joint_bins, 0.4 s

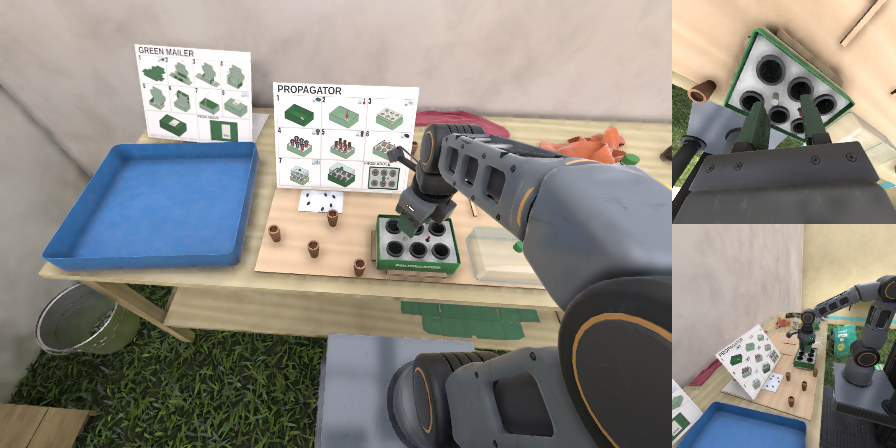R joints -5 -11 129 3 59 -41, 359 33 98, 5 5 -100, 70 -72 0, 39. Torso joints 218. Base. Camera 13 171 553, 59 3 -81, 6 -100 0

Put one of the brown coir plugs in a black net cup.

76 113 139 121 137 131 101 128 128 128 128
